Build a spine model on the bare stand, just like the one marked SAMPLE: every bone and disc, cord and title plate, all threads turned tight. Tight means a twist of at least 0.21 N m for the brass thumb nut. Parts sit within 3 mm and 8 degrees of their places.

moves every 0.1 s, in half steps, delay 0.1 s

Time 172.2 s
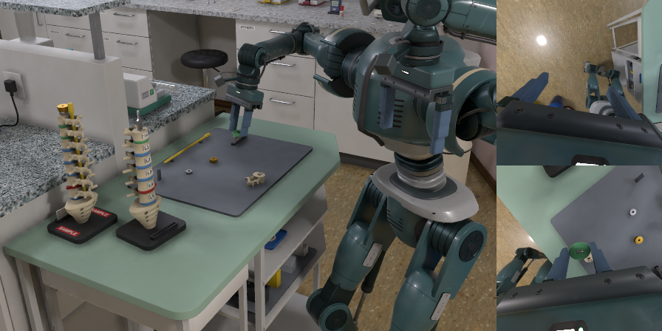C526 R491661633480597486442500581040e545614705 L567600474500600501454499589110e640564470

R436422428498554500500
R432430426498554500500
R431434423500552500500
R429438419500552500500e400452406
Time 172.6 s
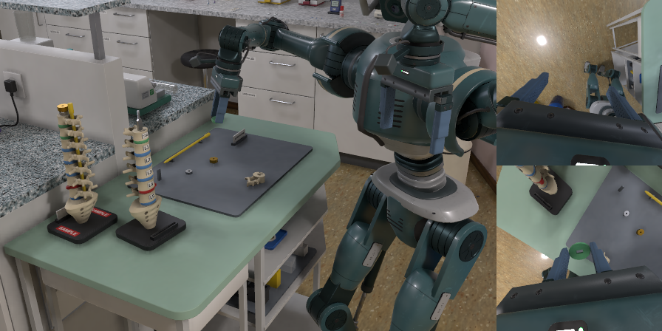C526 R477645618477597495478500597040e518607693 L567600474500600501454499589110e640564470

R427440417500552500500e414448397
R427442419500552502500e428450393
R429444419500552502500e441454388
R427448417500552502500e452454381
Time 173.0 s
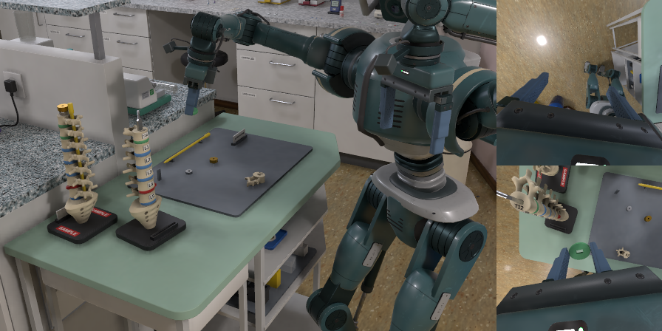C526 R462632600476597504516500599040e499597671 L567600473500600501454500589110e640564470

R426454415500550500500
R427466419500548502500
R434478428500542502500
R450488446498530502500
